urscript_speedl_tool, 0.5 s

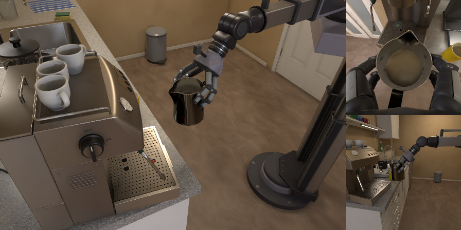R 60 492 686, -53 73 -44, -60 4 80, 87, tips 19 -50 146, 18 53 147, -18 55 147, -18 -52 147. Camera 708, 1 65 76, 100 -2 0

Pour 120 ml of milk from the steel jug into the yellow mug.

speedl(in_tool([-0.037, 0.204, 0.026, 0.02, -0.36, 0.29]), a=5)
rq_move(108)
set_thumb([0.000, 0.000, 0.000])
set_index([0.000, 0.000, 0.000])
set_middle([0.000, 0.000, 0.000])
set_ring([0.000, 0.000, 0.000])
